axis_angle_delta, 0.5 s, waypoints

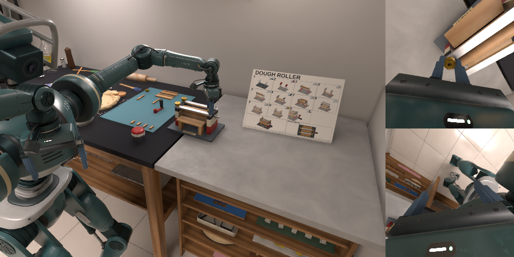R 199 -120 1133, 0 -1 -100, -84 -54 1, 110. L 533 465 1040, 0 0 -100, -34 94 0, 25. Base. Camera 637 -556 1573, -15 84 -52, 98 18 0

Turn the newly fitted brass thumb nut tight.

right position: 0.0 0.0 0.0; rotation: 0.94 0.33 0.10 0.2
left position: -0.1 -0.1 0.0; rotation: 0.00 0.01 1.00 1.9; gripper: 3.6
base: 0.0 0.0 0.0
